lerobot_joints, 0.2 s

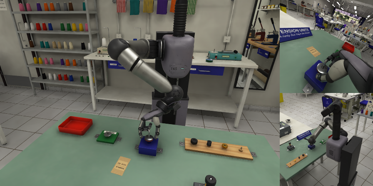R joints 104 31 51 114 59 95 7, 486 -153 65, 48 -3 -88, 0 -100 3, 28, tips 13 12 105, 13 67 105, 5 37 62, -8 34 55. Torso joints 817. Base. Camera 1029 -161 501, -91 -5 -42, -5 100 0
{"j1.pos": 103.9, "j2.pos": 31.0, "j3.pos": 51.2, "j4.pos": 114.1, "j5.pos": 59.4, "j6.pos": 94.7, "j7.pos": 6.8, "grip.pos": 34, "thumb_x.pos": 12.7, "thumb_y.pos": 11.6, "thumb_z.pos": 104.7, "index_x.pos": 12.9, "index_y.pos": 67.0, "index_z.pos": 105.1, "middle_x.pos": 5.5, "middle_y.pos": 36.7, "middle_z.pos": 61.9, "ring_x.pos": -8.4, "ring_y.pos": 33.6, "ring_z.pos": 55.4, "t1.pos": 816.6, "forward.pos": 0.0, "left.pos": 0.0, "turn_left.pos": 0.0}

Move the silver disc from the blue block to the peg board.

{"j1.pos": 103.9, "j2.pos": 31.0, "j3.pos": 51.2, "j4.pos": 114.1, "j5.pos": 59.4, "j6.pos": 94.7, "j7.pos": 6.8, "grip.pos": 25, "thumb_x.pos": 12.7, "thumb_y.pos": 16.6, "thumb_z.pos": 104.7, "index_x.pos": 12.9, "index_y.pos": 62.0, "index_z.pos": 105.1, "middle_x.pos": 5.5, "middle_y.pos": 36.2, "middle_z.pos": 61.7, "ring_x.pos": -8.3, "ring_y.pos": 33.6, "ring_z.pos": 55.5, "t1.pos": 816.6, "forward.pos": 0.0, "left.pos": -0.1, "turn_left.pos": 0.0}
